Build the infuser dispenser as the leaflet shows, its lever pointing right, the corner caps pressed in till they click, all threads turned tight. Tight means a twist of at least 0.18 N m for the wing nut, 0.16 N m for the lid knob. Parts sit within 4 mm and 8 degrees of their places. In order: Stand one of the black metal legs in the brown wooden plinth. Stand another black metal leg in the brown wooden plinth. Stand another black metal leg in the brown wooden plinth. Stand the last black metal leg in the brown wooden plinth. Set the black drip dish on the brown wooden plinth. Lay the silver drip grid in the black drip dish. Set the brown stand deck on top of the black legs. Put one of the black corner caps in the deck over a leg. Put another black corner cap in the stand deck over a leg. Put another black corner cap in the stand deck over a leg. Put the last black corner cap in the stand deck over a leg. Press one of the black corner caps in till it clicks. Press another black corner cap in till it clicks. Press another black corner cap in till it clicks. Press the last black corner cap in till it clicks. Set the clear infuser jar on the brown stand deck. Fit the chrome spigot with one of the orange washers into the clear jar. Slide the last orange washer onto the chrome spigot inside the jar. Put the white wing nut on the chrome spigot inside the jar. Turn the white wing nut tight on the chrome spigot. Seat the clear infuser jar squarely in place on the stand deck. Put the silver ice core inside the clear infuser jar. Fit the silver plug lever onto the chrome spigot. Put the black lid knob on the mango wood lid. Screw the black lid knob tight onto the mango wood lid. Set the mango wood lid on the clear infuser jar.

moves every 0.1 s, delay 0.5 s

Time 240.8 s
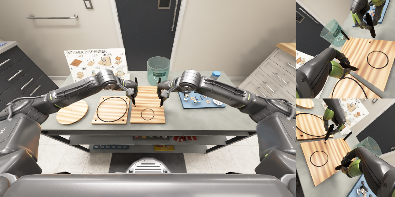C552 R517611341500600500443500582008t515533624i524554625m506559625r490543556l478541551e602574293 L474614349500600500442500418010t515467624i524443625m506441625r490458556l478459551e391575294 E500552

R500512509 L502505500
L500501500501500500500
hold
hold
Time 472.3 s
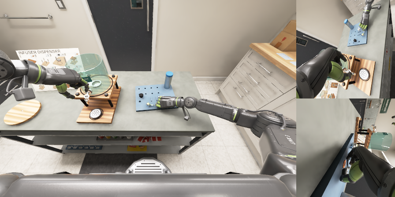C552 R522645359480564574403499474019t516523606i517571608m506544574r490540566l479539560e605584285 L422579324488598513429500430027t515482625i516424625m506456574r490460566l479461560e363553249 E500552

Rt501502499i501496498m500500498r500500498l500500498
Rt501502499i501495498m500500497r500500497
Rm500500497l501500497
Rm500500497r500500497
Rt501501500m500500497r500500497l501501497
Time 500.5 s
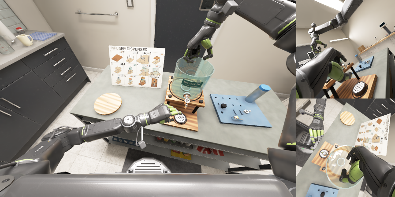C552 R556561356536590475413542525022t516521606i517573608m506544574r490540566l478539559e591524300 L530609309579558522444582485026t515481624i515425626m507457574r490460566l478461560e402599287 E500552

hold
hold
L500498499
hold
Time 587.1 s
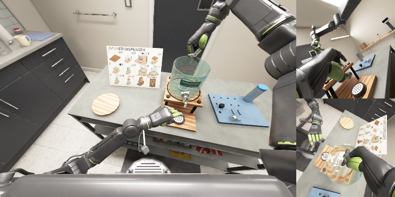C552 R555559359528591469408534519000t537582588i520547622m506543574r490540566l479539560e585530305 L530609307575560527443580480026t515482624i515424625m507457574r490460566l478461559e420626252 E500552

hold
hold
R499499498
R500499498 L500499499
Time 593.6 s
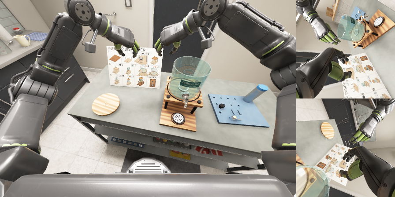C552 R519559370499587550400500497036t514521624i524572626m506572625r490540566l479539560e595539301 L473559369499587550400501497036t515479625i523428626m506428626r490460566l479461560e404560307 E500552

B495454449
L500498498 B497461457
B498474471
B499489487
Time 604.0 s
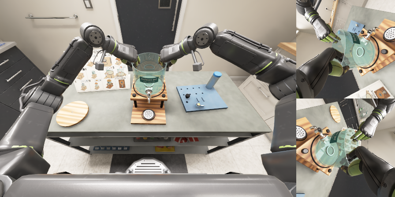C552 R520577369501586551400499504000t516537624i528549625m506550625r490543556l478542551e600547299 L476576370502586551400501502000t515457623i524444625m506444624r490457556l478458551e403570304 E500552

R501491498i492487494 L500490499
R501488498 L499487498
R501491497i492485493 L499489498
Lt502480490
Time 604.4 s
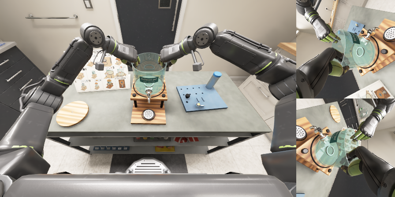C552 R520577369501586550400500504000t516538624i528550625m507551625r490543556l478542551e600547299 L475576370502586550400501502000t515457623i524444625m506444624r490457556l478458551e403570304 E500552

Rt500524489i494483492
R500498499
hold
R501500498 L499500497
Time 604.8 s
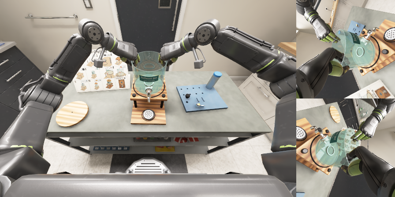C552 R521574368502587550400500503000t516539623i525552626m507552625r490543556l478542551e600545298 L475573369501587550400500502000t515457623i524444625m506444624r490457556l478458551e403568305 E500552

R501503497 L500502496
R501505497 L500504497
R501506498e499500501 L499504498
R500506499 L499505499
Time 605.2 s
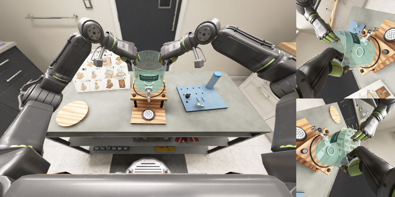C552 R521574369502587550400500503000t516539623i524551626m507552625r490543556l478542551e600545298 L475573370501587550400500502000t515457623i524444624m506444624r490457556l478458551e404568305 E500552

R500505499 L499504499
L499502498
R501502498
hold
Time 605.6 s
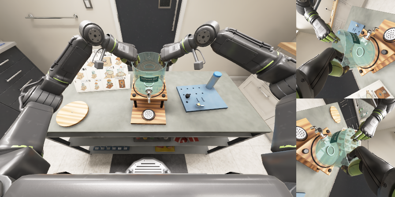C552 R521577368502587550400500503000t515539623i524551626m507552625r490543556l478542551e600546298 L475576369501587550400500502000t515457623i524444624m506444624r490457556l478458551e403570304 E500552

hold
hold
Rt501515495i497489496m499495498 Lt501487495i497509496m500506497
Rt500503499i500498499m500499499 Lt500498499i500502499m500501499
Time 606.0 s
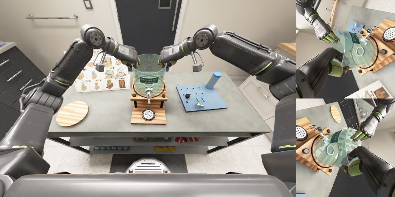C552 R521578369501586550400500503000t515539623i524551626m507552625r490543556l478542551e600547298 L475577369502586550400501502000t515458623i524445624m506444624r490457556l478458551e403571304 E500552

Rt500498500i500502500m500502500 Lt500502500i500498500m500498500
Rt500497500i500504500m500504500 Lt500504500i501497500m500497500
Rt500492500i500509500m500510500r500499501l500499501 L500500499t500510500i500492500m500492500r500501501l500501501
Rt500484500i500519499m500519499r500500503l500498504 Lt500517501i501485500m500485500r500500503l501503503
Rt500489500m500514500r500499504l500499503 Lt500514501i500489501m500489501r500501504l500501504
Ri500510499r500499503l501499505 Lm500495501r500503504l501501503
Ri500502500r500497504l501499504 Lr500502506l501500505
Rr500498504l501499504 Li499501500
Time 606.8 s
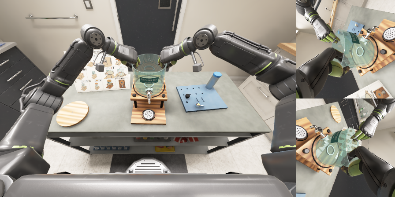C552 R521579369502587550400500503004t515536624i524554626m507555625r490543556l478542551e600547298 L475577369501586550400500502004t515461623i524441624m506441624r490457556l478459551e403571304 E500552

R500493498l500500502 L500494499l501500504
R500480498m499500500r500500502l500500502 L500480499t500501500r500500502l500500502
R500468499r500500502 L500468499
R499463499r500500502 L500463498
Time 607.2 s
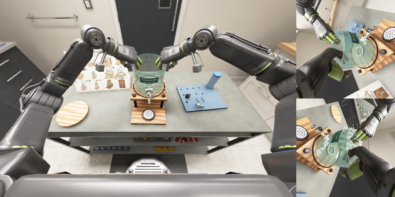C552 R521579368502587550400500503033t515524624i524571625m507571625r490542560l478540556e600547298 L475578369501586550400500502031t515475624i524429625m506429625r490460561l478461555e403571304 E500552

R499470498 L500469498
R500483498 L500483499
R500495499
hold
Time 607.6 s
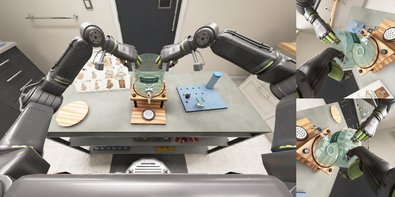C552 R521574368502587550400500503033t515523624i524571625m506571625r490540564l478539559e600544298 L475572369501586550400500502031t515476624i523430625m506430625r490460565l479461559e404567305 E500552

hold
hold
hold
hold
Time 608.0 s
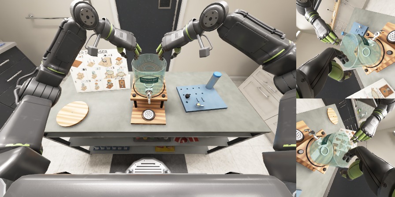C552 R521564368502587550400500503033t515523624i524571625m506571625r490540566l479539560e598541299 L475562369501586550400500502032t515477624i523430625m506430625r490460566l478461559e405563307 E500552

R500500498
hold
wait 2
Li500499500
Lt500506502i499492502m500507496
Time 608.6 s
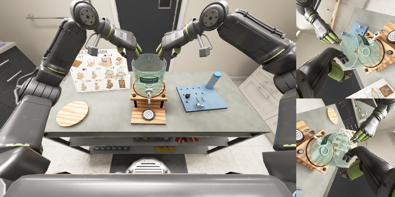C552 R521564368502587550400500503033t515523624i524571625m506571625r490540566l479539560e598541299 L475563369501586550400500502032t515477624i523430625m506430625r490460566l478461559e405563307 E500552

Lt500518502i496479502m499521481
Lt501529500i496472500m500524465
Lt501528497i495474496m501517459
Lt501519497i495485496m501507472
Lt500509498m501501484
Lm500500493
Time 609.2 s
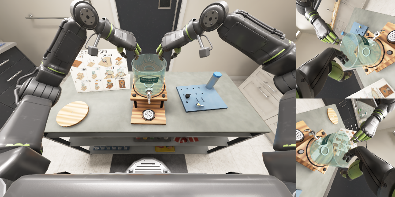C552 R521564368502587550400500503033t515523624i524571625m506571625r490540566l479539560e598541299 L475563369501586550400500502039t514484626i522421627m505439619r490460566l478461559e405563307 E500552

Li499499500
hold
hold
hold
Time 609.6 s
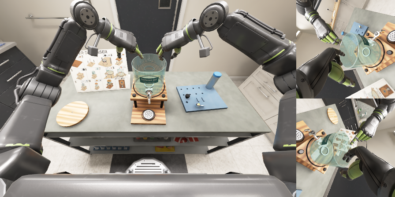C552 R521564368502587550400500503033t515523624i524571625m506571625r490540566l479539560e598541299 L475563369501586550400500502071t515512623i516395624m506457576r490460566l478461559e405563307 E500552

R499498502499501500500t500488500i500512500m500512500 L492499491498496500500t500490502i500510502
R498497506497503501500t500479500i500520500m500521500 L483499483497492499500t500488502i500512502
R497496509495505501500i500518500 L472499475495489498500t500487501i500513501e472500483
R496496511494507501500t500489500 L466499470494486497500t500490500i500511500e469501479
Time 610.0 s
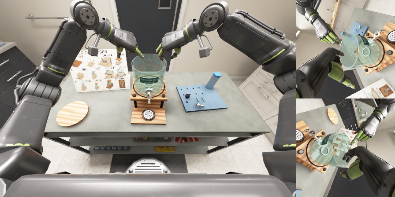C552 R521564368502587550400500503033t515523624i524571625m506571625r490540566l479539560e598541299 L475563369501586550400500502072t515512623i515394624m506456574r490460566l478461559e405563307 E500552

R496496512494507501500 L464499467493484497500t500491500i500511500e470502477
R497496513494507501500 L465501467493485498500t500490500i500511500e472502476
R498496513494507502500 L465502467493485498500t500490500i500511500e470500472
R499496513494508502500 L465504468493485498500t500491500i500504500
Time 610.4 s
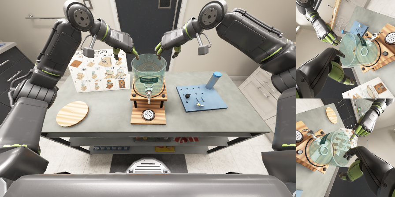C552 R520564371503589546400499507067t515506624i524588625m506589625r490540566l479539560e596540301 L469563363498589546400501492054t515501625i515407626m506456574r490460566l478461559e398563303 E500552

R498496513494508501500 L466508468493485498500t500493500i500504500
R498496512494507501500 L466510469493485498500t500496499i500508499m500500499
R498496512494507501500 L466512469494485498500t500499500i500502500m500500501
R498495513494507502500 L467514470494485498500t500493499i500508499m500500499
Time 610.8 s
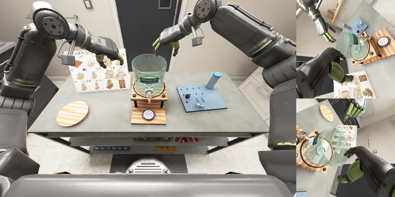C552 R519563377505593537402498518074t515502624i524591625m506592625r490540566l479539560e590538304 L453564349492593537405504469036t515489625i515420626m506456574r490460566l478461559e385564292 E500552

R498495513494507502500 L467516469493486497500t500499500i500498500m500500501
R499496512494507501500 L468515471494487497500
R500497510495506501500 L473512475495488498500t500503500
R500498507497504501500 L481508481496491499500
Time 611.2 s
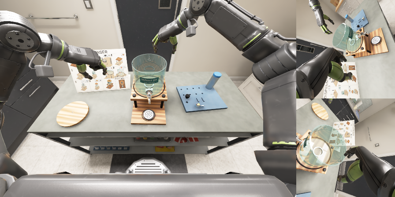C552 R519562383507596526405499530074t515502624i524591625m506592625r490540566l479539560e583536308 L436569335488596524416503446026t515482625i515426625m506456574r490460566l478461559e373563275 E500552

R501498504 L491504490
R501499501500501500500 L498501496499499500500
L501499499
hold
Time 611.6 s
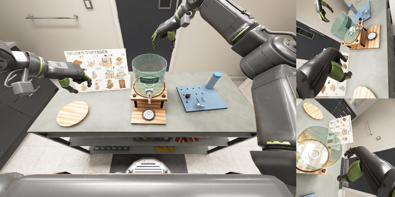C552 R518561388507598517408500538074t515502624i524591625m506592625r490540566l479539560e574534311 L424575324488598515426501433025t515481624i515426625m506456575r490460566l478461559e363555251 E500552

hold
hold
R502498498
R503498498
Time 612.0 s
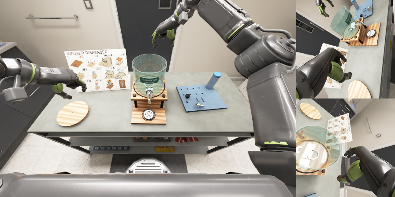C552 R518561389507598516409500540074t515502624i524591625m506592625r490540566l479539560e572534312 L421576322488599512429500430026t515482624i515425625m506456575r490460566l478461559e362551246 E500552

hold
hold
hold
B500498500
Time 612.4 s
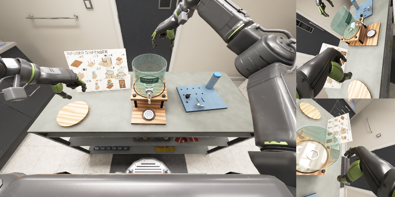C552 R518560389507598516409500540074t515502624i524591625m506592625r490540566l479539560e572534312 L421576322488599512429500430026t515482624i515425625m506456575r490460566l478461559e362551246 E500552

B500491500
B500482500
B500473500
B500464499
B500456499
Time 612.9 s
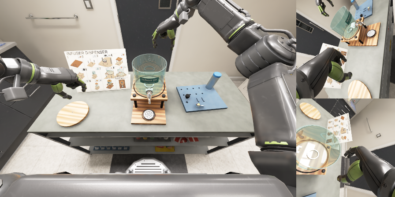C552 R518560389507598516409500540074t515502624i524591625m506592625r490540566l479539560e573534311 L421576322488599512429500430026t515482624i515425625m506456575r490460566l478461559e363551246 E500552

B500449499
B500444500
B500439500
B500436500
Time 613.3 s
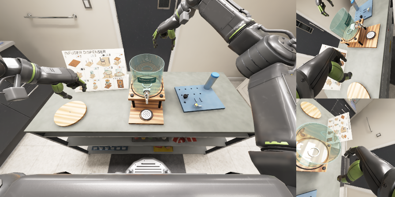C552 R519560389507598516409500540074t515502624i524591625m506592625r490540566l479539560e577534311 L423577322488599512429500430026t515482624i515425625m506456575r490460566l478461559e366552247 E500552

L501499499 B500433499
B500433499
B500433499
B500434499
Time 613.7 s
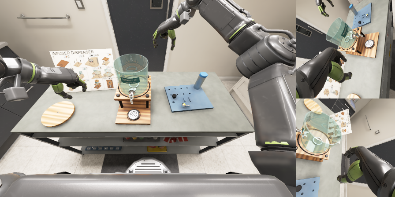C552 R519560389507598516409500540074t515502624i524591625m506592625r490540566l479539560e577534311 L422576322488599512429500430026t515482624i515425625m506456575r490460566l478461559e366551246 E500552

B500437500
B500443500
B500448499
B500454499
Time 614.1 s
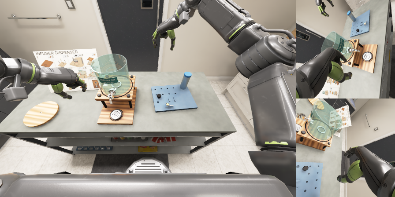C552 R518560389507598516409500540074t515502624i524591625m506592625r490540566l479539560e576534311 L422576322488599512429500430026t515482624i515425625m506456575r490460566l478461559e366551246 E500552

B500462500
B500470500
B500479500
B500488500
